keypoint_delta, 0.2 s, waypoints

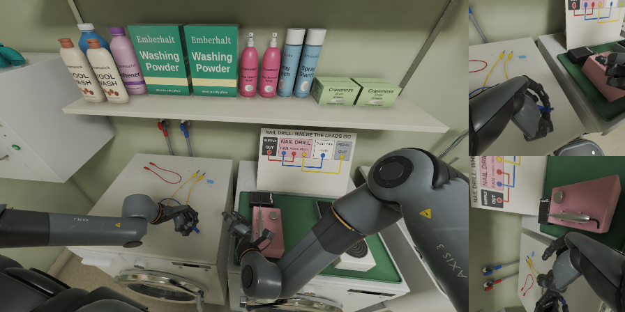R -16 544 313, -68 -2 74, 45 78 43, 17, tips 17 23 123, 26 69 125, 6 44 75, -13 40 67. L -150 623 304, 49 79 -36, -19 -31 -93, 0, tips 16 -34 107, 25 -55 109, 6 -45 63, -14 -42 57. Base. Camera 702, 0 66 75, 100 0 0

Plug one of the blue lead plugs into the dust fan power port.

R501501501502503502497496498t500500500i499500500m500500498r500500499 L491490515538455477538465483t502493498i499507496m500500500r500501500 B500500500
